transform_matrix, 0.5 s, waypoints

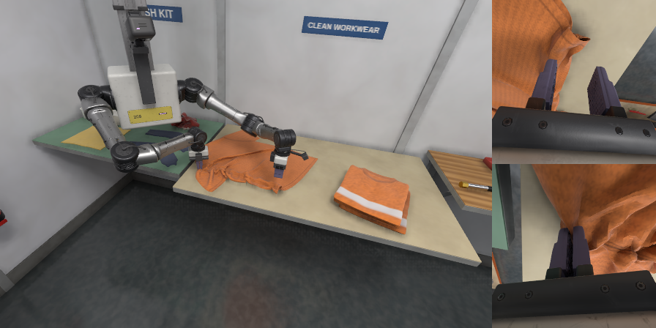R 306 176 831, 0 0 -100, 23 97 0, 4. L 607 465 919, 0 0 -100, 77 -64 0, 40. Base. Camera 1318 -72 1555, -73 38 -57, 43 90 5
right matrix: -0.972 0.234 0.000 0.306 0.234 0.972 0.005 0.176 0.001 0.005 -1.000 0.831; gripper: 0.004
left matrix: 0.640 0.768 -0.001 0.607 0.768 -0.640 0.002 0.465 0.001 -0.002 -1.000 0.919; gripper: 0.040
base: 0.000 0.000 0.000

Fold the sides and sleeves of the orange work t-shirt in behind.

right matrix: -0.972 0.234 0.000 0.306 0.234 0.972 0.005 0.176 0.001 0.005 -1.000 0.832; gripper: 0.000
left matrix: 0.762 0.648 0.000 0.610 0.648 -0.762 0.002 0.464 0.001 -0.002 -1.000 0.900; gripper: 0.030
